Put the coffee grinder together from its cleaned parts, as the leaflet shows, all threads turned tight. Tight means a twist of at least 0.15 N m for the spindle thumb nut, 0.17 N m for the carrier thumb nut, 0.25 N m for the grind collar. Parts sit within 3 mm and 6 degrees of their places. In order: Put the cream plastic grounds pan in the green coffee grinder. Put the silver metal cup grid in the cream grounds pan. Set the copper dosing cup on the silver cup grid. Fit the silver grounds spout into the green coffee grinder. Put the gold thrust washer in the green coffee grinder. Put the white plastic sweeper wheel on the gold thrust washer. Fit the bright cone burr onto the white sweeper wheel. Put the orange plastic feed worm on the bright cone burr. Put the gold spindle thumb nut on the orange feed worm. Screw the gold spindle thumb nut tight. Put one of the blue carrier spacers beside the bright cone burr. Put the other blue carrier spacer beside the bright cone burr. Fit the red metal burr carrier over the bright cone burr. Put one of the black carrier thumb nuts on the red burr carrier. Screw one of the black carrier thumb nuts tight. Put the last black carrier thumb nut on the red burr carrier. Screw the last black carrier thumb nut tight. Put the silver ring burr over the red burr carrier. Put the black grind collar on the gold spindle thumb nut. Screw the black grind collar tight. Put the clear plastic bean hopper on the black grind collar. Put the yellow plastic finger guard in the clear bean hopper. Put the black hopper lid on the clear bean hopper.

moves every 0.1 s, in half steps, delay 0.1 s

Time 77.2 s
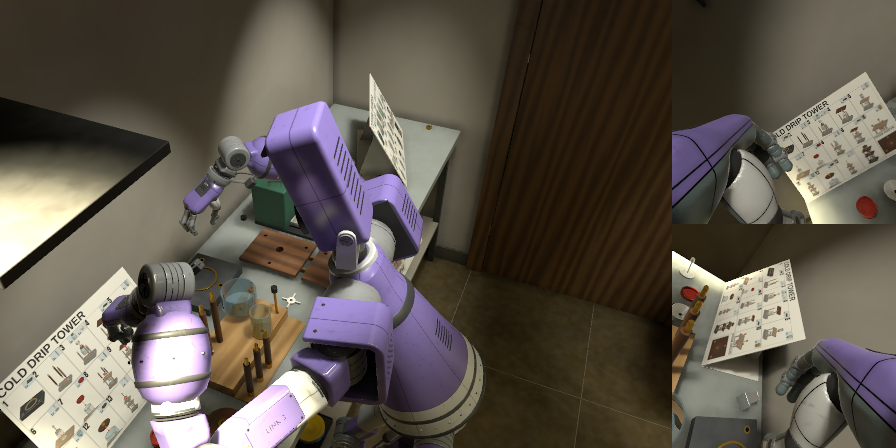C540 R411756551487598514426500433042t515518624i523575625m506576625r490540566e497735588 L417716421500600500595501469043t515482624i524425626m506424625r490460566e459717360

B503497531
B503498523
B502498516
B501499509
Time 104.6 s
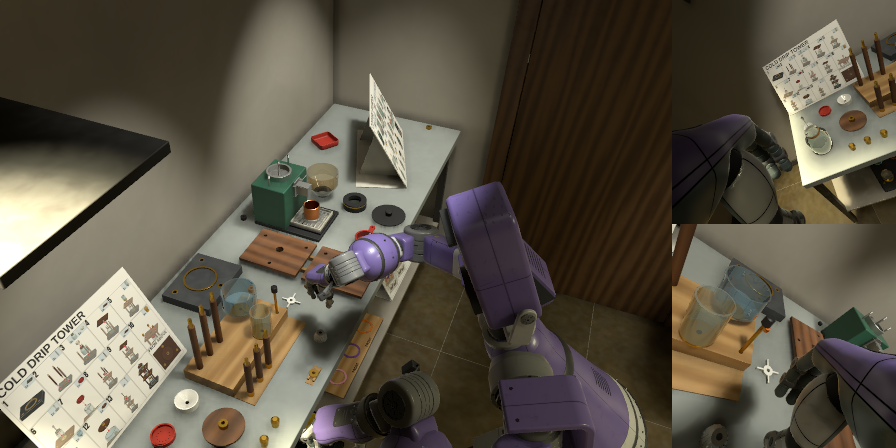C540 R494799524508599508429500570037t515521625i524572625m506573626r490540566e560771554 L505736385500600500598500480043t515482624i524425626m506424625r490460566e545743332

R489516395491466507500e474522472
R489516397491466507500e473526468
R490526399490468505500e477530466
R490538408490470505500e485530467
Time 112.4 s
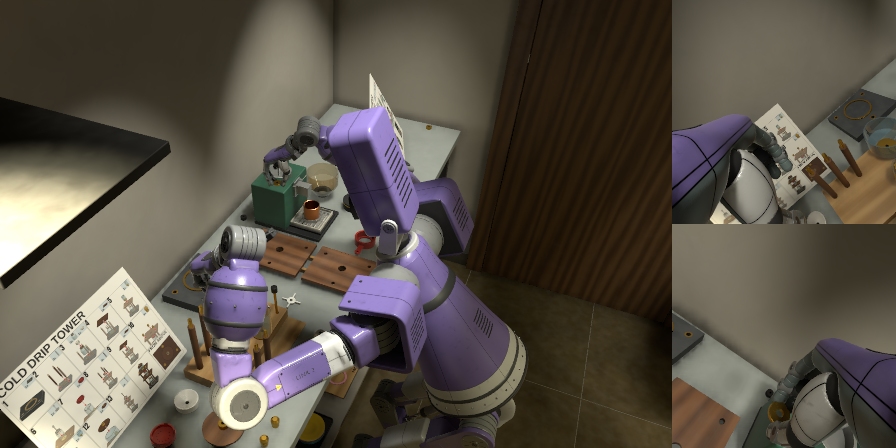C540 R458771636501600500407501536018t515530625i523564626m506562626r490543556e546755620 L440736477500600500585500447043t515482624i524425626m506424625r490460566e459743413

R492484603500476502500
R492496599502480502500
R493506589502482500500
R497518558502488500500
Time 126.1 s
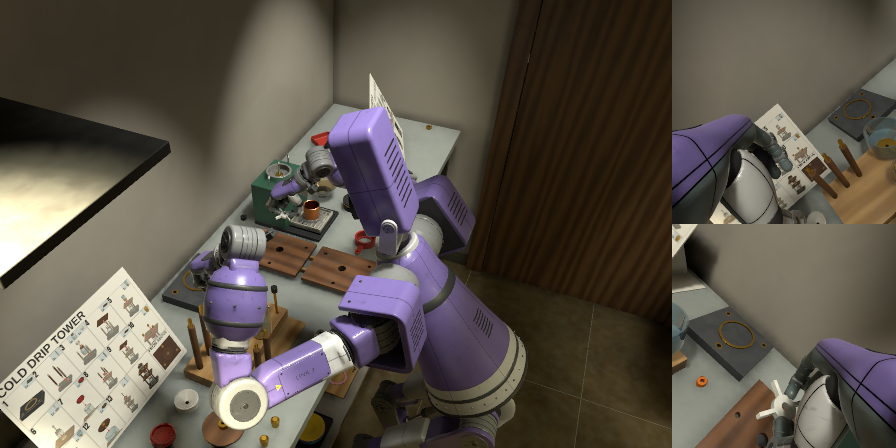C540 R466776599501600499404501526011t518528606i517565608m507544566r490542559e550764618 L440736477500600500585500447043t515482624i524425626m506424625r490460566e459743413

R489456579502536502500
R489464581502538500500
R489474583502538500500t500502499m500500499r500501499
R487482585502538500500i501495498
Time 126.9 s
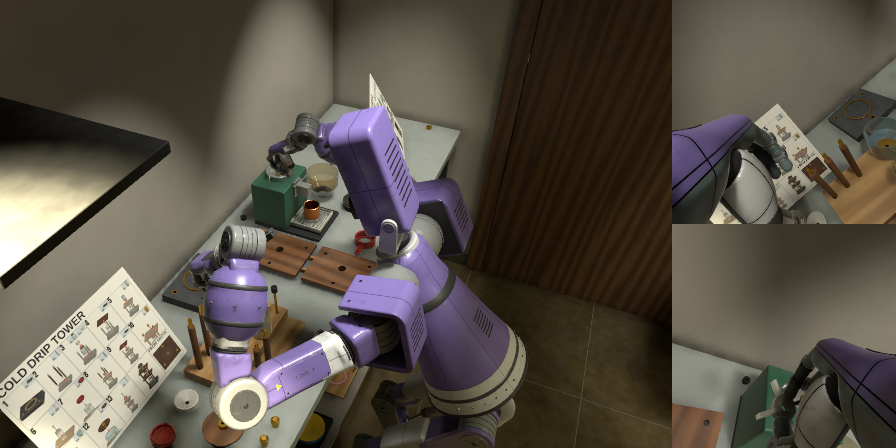C540 R461767637501600499433501574011t518528606i518564608m507545564r490543557e543756619 L440736477500600500585500447043t515482624i524425626m506424625r490460566e459743413

R486510595502538502500r500500499
R486510597502538502500m500501499
R488514591502536500500
R489520579504530500500
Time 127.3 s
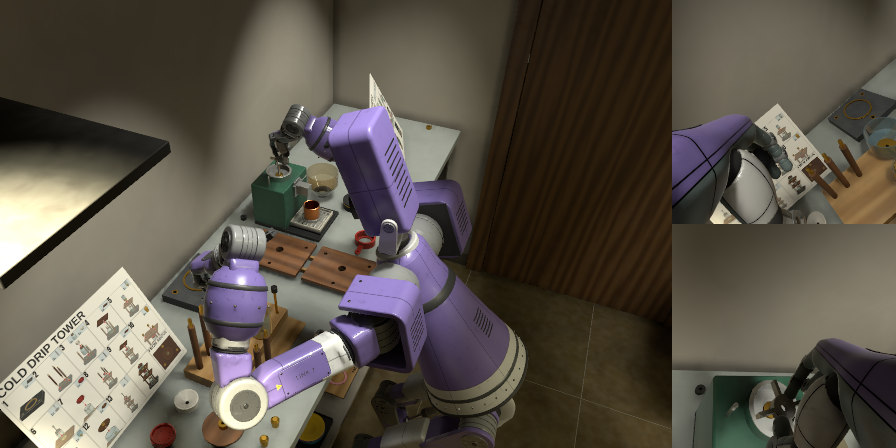C540 R459769657500600498456502590011t518528606i518564608m507545563r490543556e535753617 L440736477500600500585500447043t515482624i524425626m506424625r490460566e459743413

R492530551504520500500
R496536520
R498526504i501494498
Rt499501499i500496499
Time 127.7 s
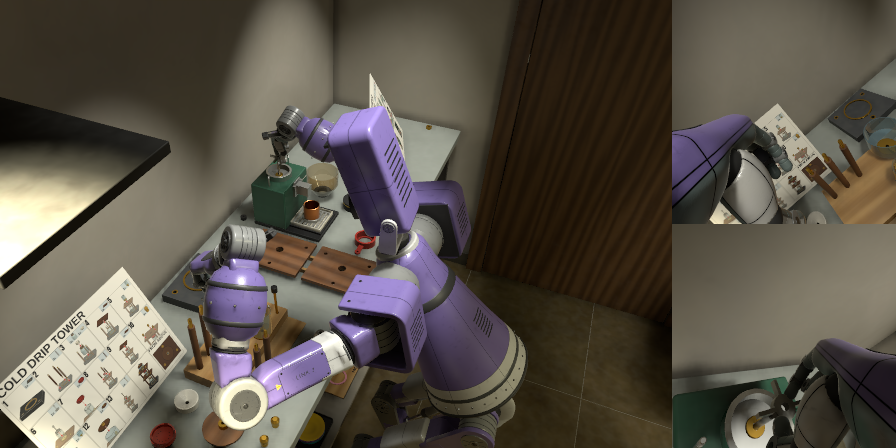C540 R458775664501600500464500593011t518529606i518564608m507545563r490543556e532754615 L440736477500600500585500447043t515482624i524425626m506424625r490460566e459743413

R500502500t499500499i500497499m500499502r500499501
Rm500499503r500499502
Rt500500499r500499503
R498504500
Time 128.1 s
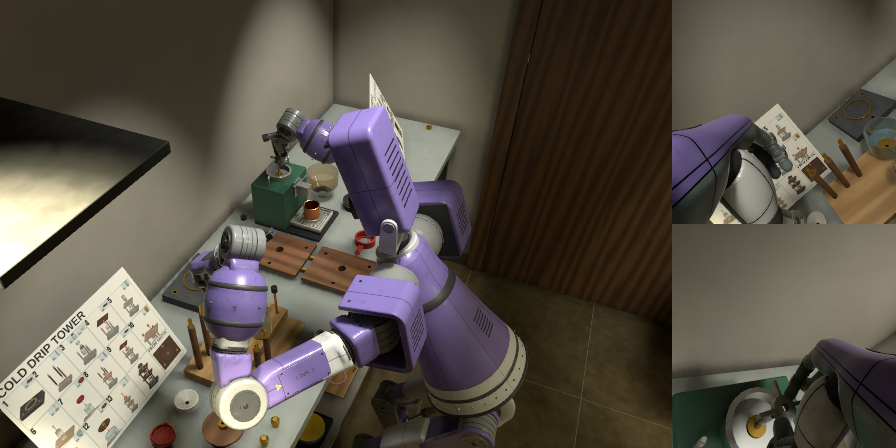C540 R458776664500600500464500593012t517528606i518564608m507544565r490542558e532754615 L440736477500600500585500447043t515482624i524425626m506424625r490460566e459743413

R498510498500498502500
R498514498
R500512500500498500500
hold
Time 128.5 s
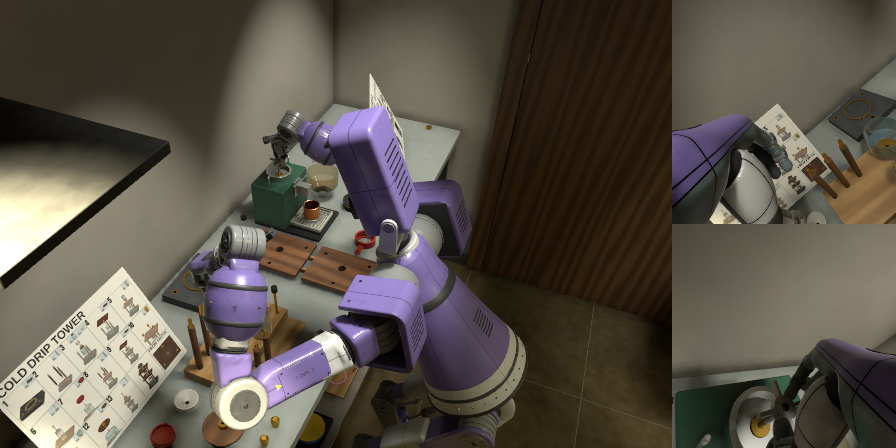C540 R457778664500600500463500593012t517527606i518564608m507544566r490542559e533756615 L440736477500600500585500447043t515482624i524425626m506424625r490460566e459743413

hold
hold
R500514500
R500528500t500501500m500500501
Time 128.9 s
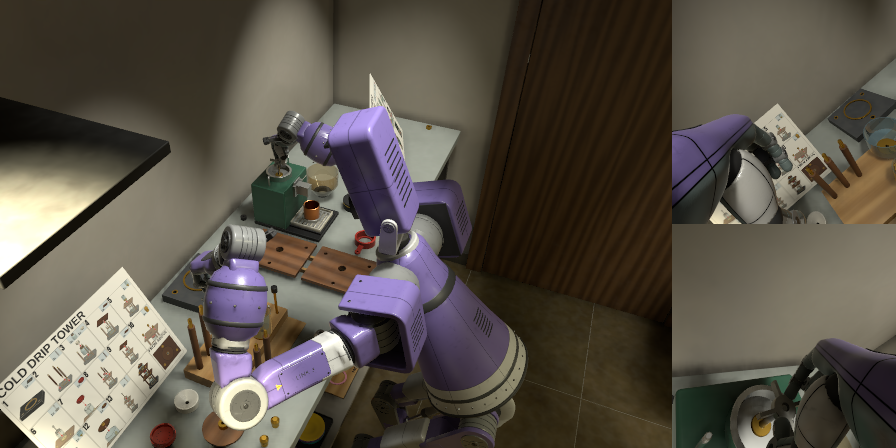C540 R457779664500600500463500593012t517527606i518564608m507544566r490542559e533756615 L440736477500600500585500447043t515482624i524425626m506424625r490460566e459743413

R500534500
R500530500
R500524500
R500518500
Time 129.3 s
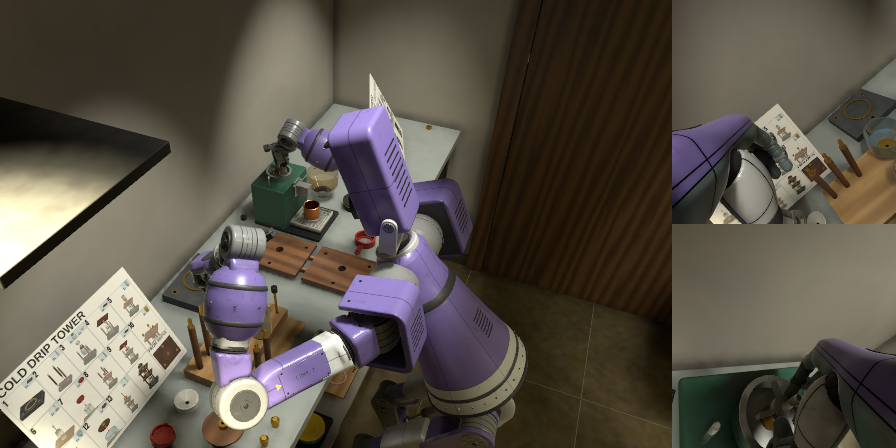C540 R457786664500600500463500593012t518527607i518564608m507544567r490542559e534759615 L440736477500600500585500447043t515482624i524425626m506424625r490460566e459743413

Ri500499500
Rt500499500i500501500
Rt500498500i500502500
Rt500497500
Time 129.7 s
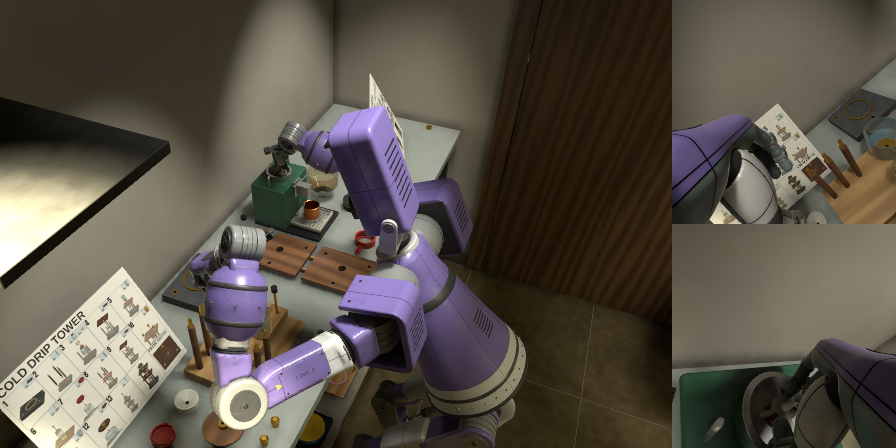C540 R457787664500600500463500593013t518526607i517566608m507544567r490542559e534760615 L440736477500600500585500447043t515482624i524425626m506424625r490460566e459743413

Rt500497501i500503500
Rt499497500
hold
R500498500t499498500
R500480500t500498500
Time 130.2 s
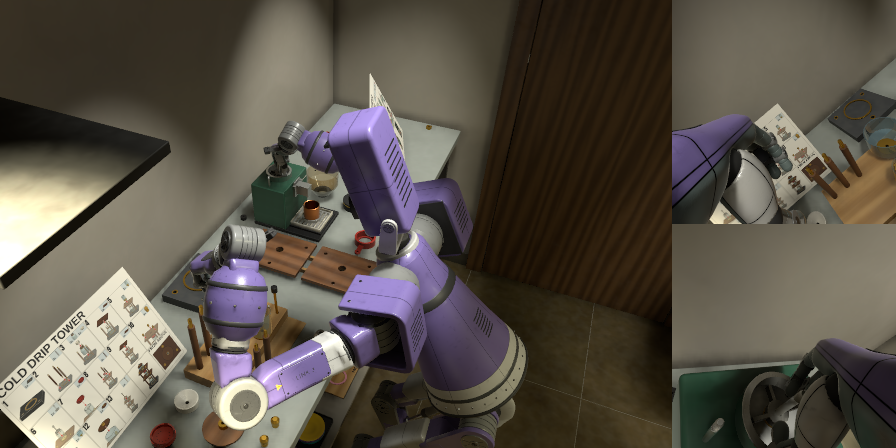C540 R457787664500600500463500593018t517523606i517568608m507544567r490542559e534760615 L440736477500600500585500447043t515482624i524425626m506424625r490460566e459743413

R500458500t500499500i499501500m500500501r500500501e494476504
R500442500t500501500m500499504r500499504e492468505
R500438500t500502500i500501500m500499505r500499505
R500446498m500500505r500499505
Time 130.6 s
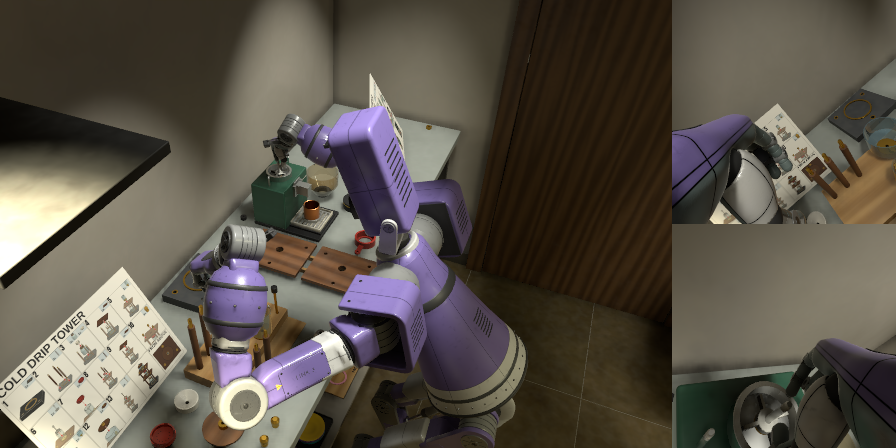C540 R457777664500600500463500593019t517523607i517569608m507544569r490541561e533754616 L440736477500600500585500447043t515482624i524425626m506424625r490460566e459743413

R500458500m500500504
R500476502r500499502
hold
Rr500500501
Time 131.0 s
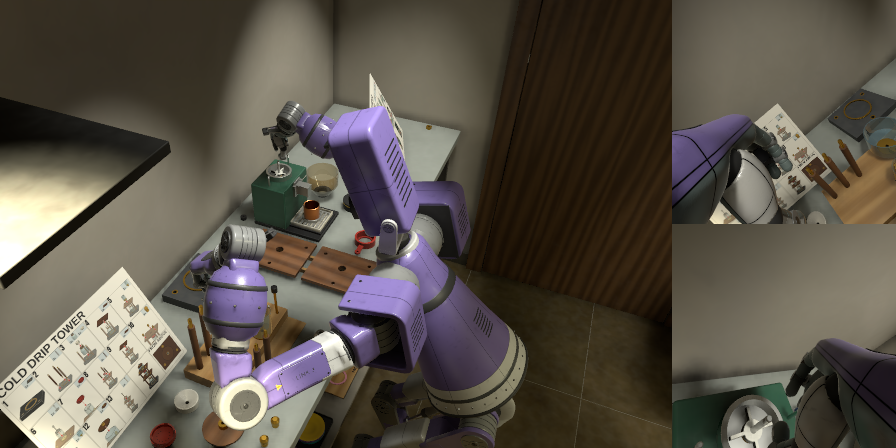C540 R457770664500600500463500593017t517524607i517570608m507544574r490540565e531751616 L440736477500600500585500447043t515482624i524425626m506424625r490460566e459743413

hold
R500500496500498500500t500497500i500503500
R500504476500488500500t499493500i499507500
R500506454500474500500
R501508440500466500500
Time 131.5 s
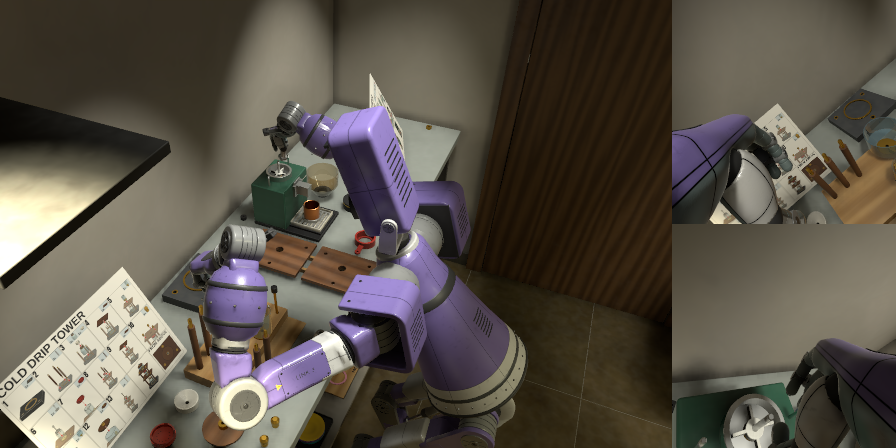C540 R457770660500600500457500590024t516520607i517574608m507544574r490540566e534754616 L440736477500600500585500447043t515482624i524425626m506424625r490460566e459743413

R501510434498464500500
R500510430498462500500
R500510430500462500500
R500510430500462500500e527510506
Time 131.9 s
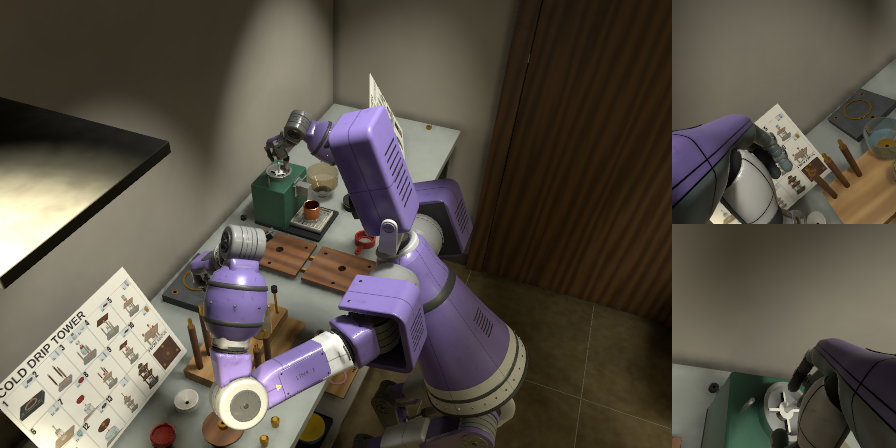C540 R457772646500600501434499575028t516517607i516576608m507544574r490540566e541758618 L440736477500600500585500447043t515482624i524425626m506424625r490460566e459743413

R500510432498462498500e525504506
R500510430498460498500e518508502
R498510430498462500500
R498510432498462500500
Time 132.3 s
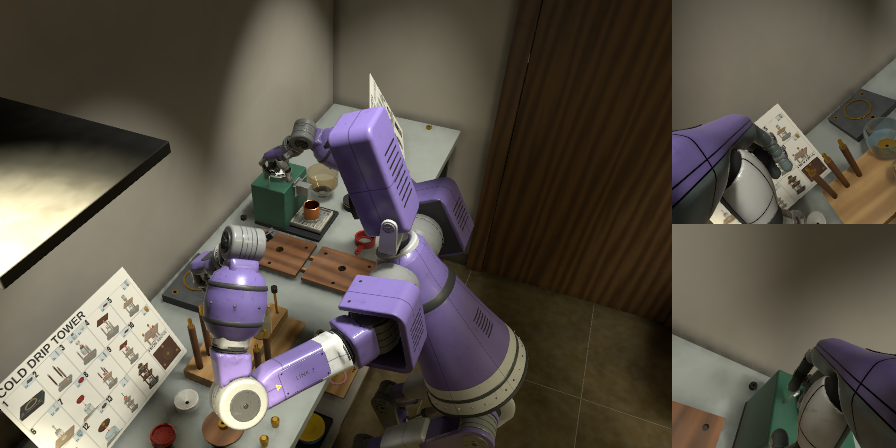C540 R457774629500600501413499550028t516517607i516576608m507544574r490540566e546760618 L440736477500600500585500447043t515482624i524425626m506424625r490460566e459743413

R500512432498462500500
R502510432498462500500
R505510433498462500500
R506512433498462500500
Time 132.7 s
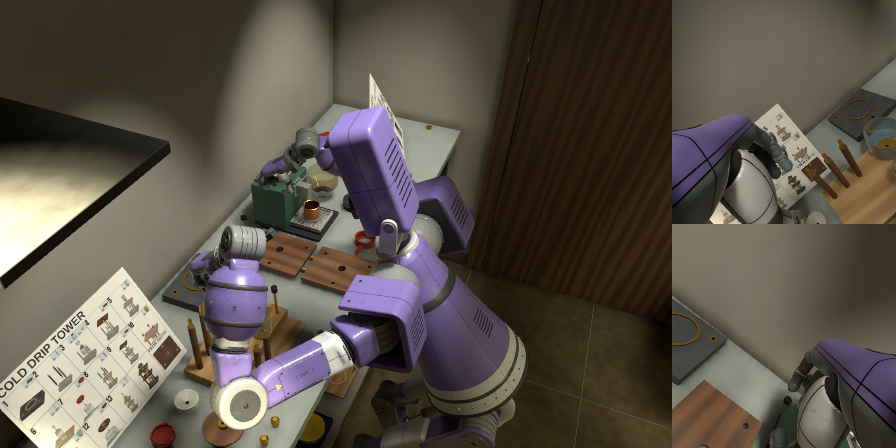C540 R457776616500600500404499527028t516517607i516576608m507544574r490540566e547763618 L440736477500600500585500447043t515482624i524425626m506424625r490460566e459743413

R508514433500462498500
R511514437500464498500
R515516435498462500500
R517516436498462500500
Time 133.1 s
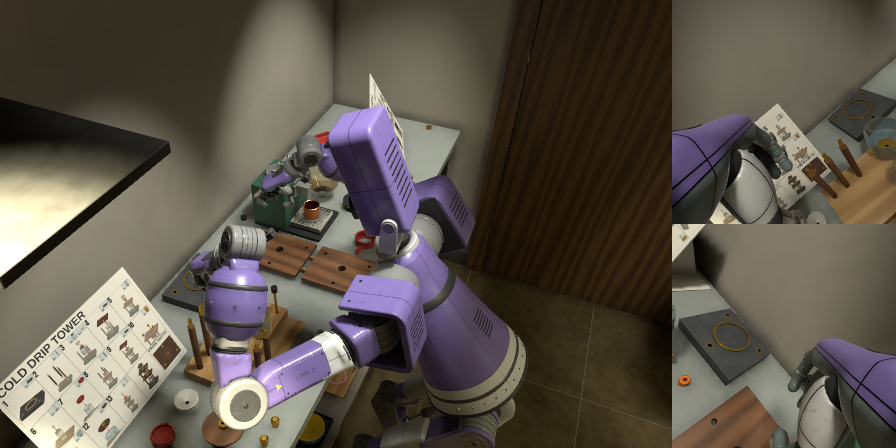C540 R460780599500600500400500495028t516517607i516576608m507544574r490540566e549765618 L440736477500600500585500447043t515482624i524425626m506424625r490460566e459743413

R519518438500462500500
R523518438500462500500
R525518440498462498500
R525518440498462500500
